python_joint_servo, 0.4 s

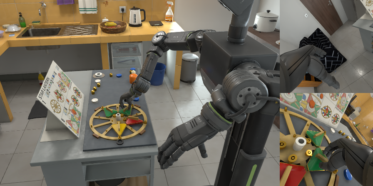R joints 67 60 -109 112 22 -74 118, 458 -311 54, 2 -1 -100, 77 -64 2, 26, tips 13 20 105, 20 58 106, 5 59 106, -9 34 56, -18 33 50. L joints 56 119 -39 124 105 -61 16, 358 431 426, 0 0 -100, -100 0 0, 81, tips 13 10 103, 18 -89 104, 3 -90 105, -11 -90 102, -24 -88 86. Torso joints 853. Base. Camera 496 800 830, -9 -85 -52, -99 11 0
right.servo_j([1.170, 1.043, -1.895, 1.952, 0.389, -1.284, 2.053])
right.gripper.move(0.026)
right.move_thumb(0.013, 0.020, 0.105)
right.move_index(0.020, 0.058, 0.106)
right.move_middle(0.005, 0.059, 0.106)
right.move_ring(-0.009, 0.034, 0.056)
right.move_little(-0.018, 0.033, 0.050)
left.servo_j([0.971, 2.074, -0.678, 2.169, 1.830, -1.068, 0.282])
left.gripper.move(0.081)
left.move_thumb(0.013, 0.010, 0.103)
left.move_index(0.018, -0.089, 0.104)
left.move_middle(0.003, -0.090, 0.105)
left.move_ring(-0.011, -0.090, 0.102)
left.move_little(-0.024, -0.088, 0.086)
torso.move(0.853)
base.move(0.000, 0.000, 0.000)

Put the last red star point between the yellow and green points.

right.servo_j([1.240, 1.282, -1.948, 2.030, 0.324, -1.057, 1.852])
right.move_middle(0.005, 0.059, 0.105)
right.move_ring(-0.009, 0.034, 0.055)
left.servo_j([0.972, 2.076, -0.681, 2.172, 1.829, -1.066, 0.282])
